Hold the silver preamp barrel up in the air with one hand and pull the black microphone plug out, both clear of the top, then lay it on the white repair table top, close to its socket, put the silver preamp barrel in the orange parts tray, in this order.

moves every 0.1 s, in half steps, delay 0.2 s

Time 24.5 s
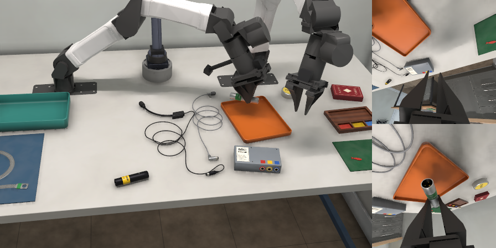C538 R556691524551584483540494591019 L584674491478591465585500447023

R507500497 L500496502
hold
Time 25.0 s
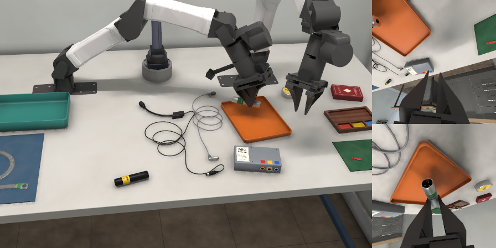C538 R557692524552584483540494591019 L584674491478591466585500447023

R505524503501500504500
R504530499501502504500
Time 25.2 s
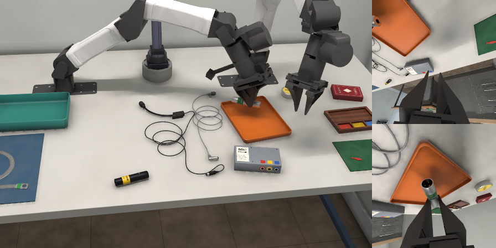C538 R557693524551584483540494591019 L584674491478591466585500447023

R504530499
R504526499
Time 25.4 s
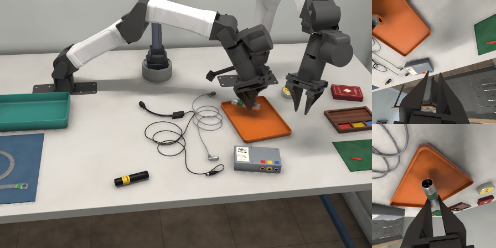C538 R557696525549586484540494591019 L584674491478591466585500447023

R507520497
R504512499
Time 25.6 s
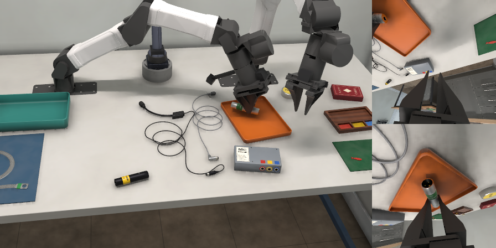C538 R557700525548586484541494591019 L584674491478591466585500447023

R505508503
hold
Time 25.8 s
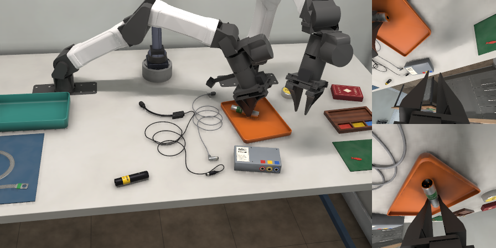C538 R557701524548586484541494591019 L584674491478591466585500447023

hold
R500504500500500500521
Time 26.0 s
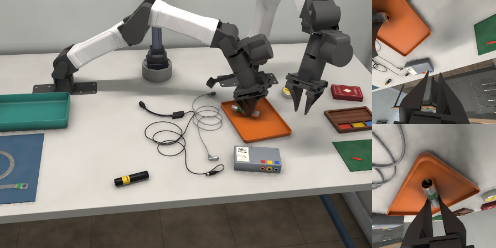C538 R558701524549586484541494591019 L584674491478591466585500447023

R500500500
R501500504
R499500504
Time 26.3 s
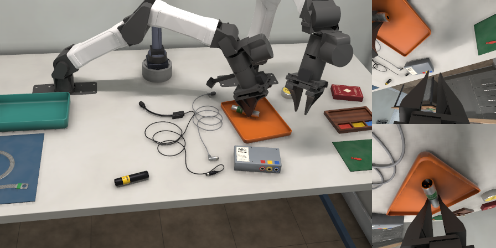C538 R558701524549586484541494591038 L584674491478591466585500447023

R496490501
R489478502
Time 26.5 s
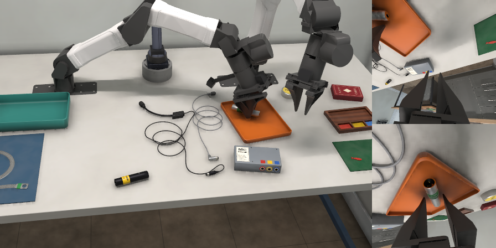C538 R558701525549586484541494591040 L584674491478591466585500447023

R485450503498500498500
R485422505497500493500
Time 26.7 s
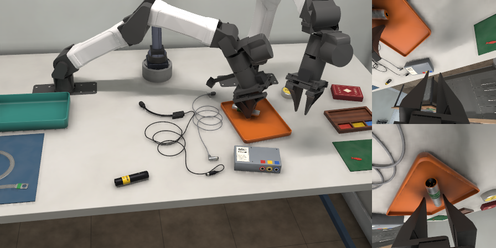C538 R557700525549586484541494591040 L584674491478591466585500447023

R489402504497500487500
R491398502497500485500
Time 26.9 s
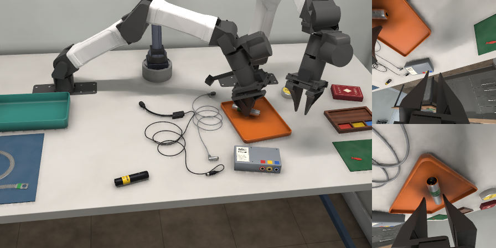C538 R556696525549586484541494591040 L584674491478591466585500447023

R493416503498500489500
R496442507499500494500
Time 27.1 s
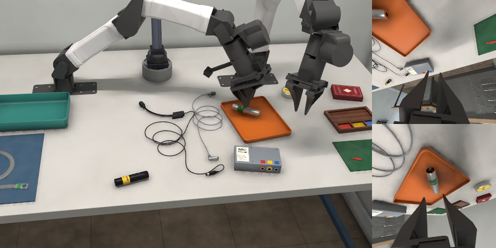C538 R555686525553583483540493591040 L584674491478591466585500447023

R497468505499500496500
hold
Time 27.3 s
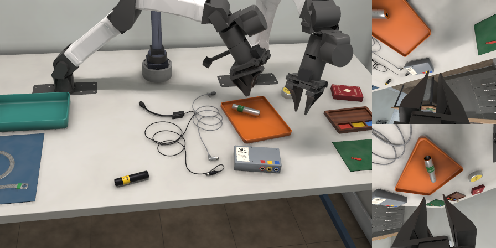C538 R555679525556581482540492591040 L584674491478591466585500447023

hold
hold
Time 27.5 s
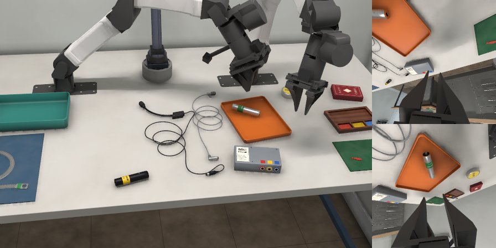C538 R554677525556581482540492591040 L584674491478591466585500447023

hold
hold
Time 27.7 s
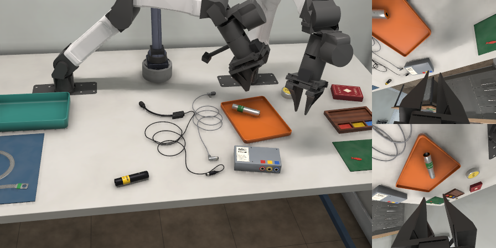C538 R554677525556581482540492591040 L584674491478591466585500447023

hold
hold
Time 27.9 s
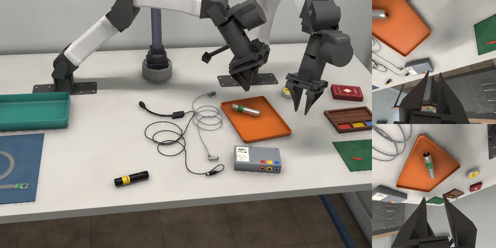C538 R554677525556581482540492591040 L584674491478591466585500447023

hold
hold
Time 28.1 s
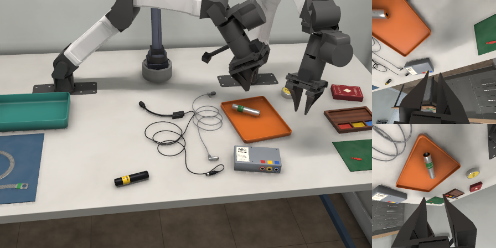C538 R554677525556581482540492591040 L584674491478591466585500447023

hold
hold
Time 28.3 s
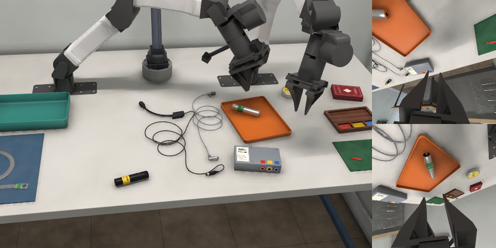C538 R554677525556581482540492591040 L584674491478591466585500447023

done
